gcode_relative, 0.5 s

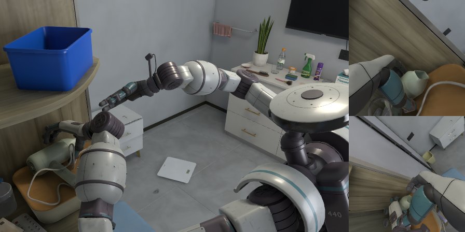R 729 315 281, 5 97 -22, 82 -17 -54, 90, tips 21 3 153, 30 113 155, 6 113 154. L 774 502 132, 33 41 -85, -87 -22 -44, 94, tips 21 -3 153, 30 -116 155, 6 -118 155. Camera -127 819 781, 62 -61 -49, -69 -72 3

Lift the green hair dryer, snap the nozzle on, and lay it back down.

T1 G91 G1 X0.0 Y0.1 Z0.0 A0.0 B0.0 C0.0 S90.3
T2 G91 G1 X-19.7 Y-6.1 Z64.5 A0.0 B0.0 C0.0 S88.4
T2 M100 (index) 0.0 1.9 0.0
T2 M100 (middle) -0.4 4.1 0.0
